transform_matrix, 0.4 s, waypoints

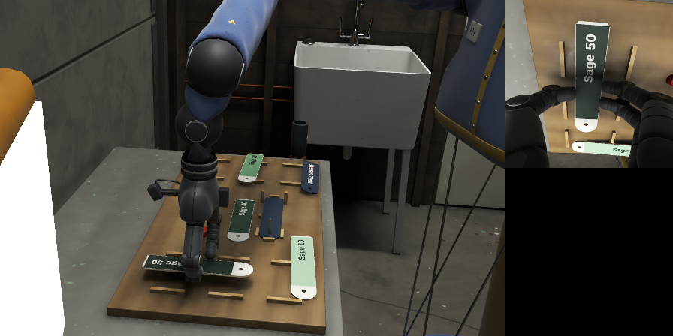R 795 282 47, 0 -1 -100, -26 -97 1, 36, tips 0 -31 159, 15 28 160, -15 28 160. Base. Camera 865 1174 606, -16 -91 -38, -99 16 4
matrix: 0.967 -0.256 -0.002 0.795 -0.256 -0.967 -0.007 0.282 0.000 0.008 -1.000 0.047; gripper: 0.036; thumb: 0.000 -0.031 0.159; index: 0.015 0.028 0.160; middle: -0.015 0.028 0.160
base: 0.000 0.000 0.000

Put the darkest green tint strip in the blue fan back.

matrix: 0.811 -0.585 -0.005 0.767 -0.585 -0.811 -0.009 0.223 0.001 0.011 -1.000 0.072; gripper: 0.021; thumb: 0.000 -0.024 0.156; index: 0.015 0.022 0.158; middle: -0.015 0.022 0.158
